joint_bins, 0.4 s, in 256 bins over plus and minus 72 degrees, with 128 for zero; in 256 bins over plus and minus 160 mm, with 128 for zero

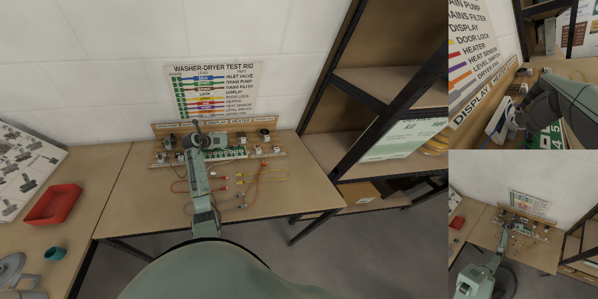R joints 3 28 96 -43 -87 103, 752 -186 923, 69 -15 -71, -23 -97 -1, 3, tips 21 41 148, 22 72 149, 9 54 76, -14 52 67. Torso joints 535. Base. Head -17 46. Camera 107 -24 1516, 67 -20 -72, -29 -96 0

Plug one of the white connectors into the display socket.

129 132 118 127 135 132 0 127 129 128 128 128 128 128 128 128 128 128 128 128 128 128 128 128 128
